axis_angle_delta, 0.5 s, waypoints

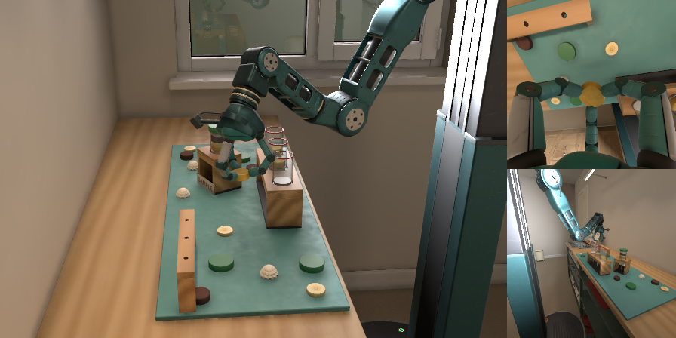R 497 200 185, 0 3 -100, -66 -75 -2, 32, tips 0 -25 135, 21 12 136, -21 12 135. Base. Camera 599 1333 703, -10 -91 -40, -99 11 0

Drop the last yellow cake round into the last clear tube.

position: -9.8 -10.5 2.0; rotation: -0.12 0.04 -0.99 10.4; gripper: 1.7; thumb: 0.0 0.1 -0.1; index: -0.2 -0.3 -0.2; middle: 0.2 -0.3 -0.1
base: 0.0 0.0 0.0
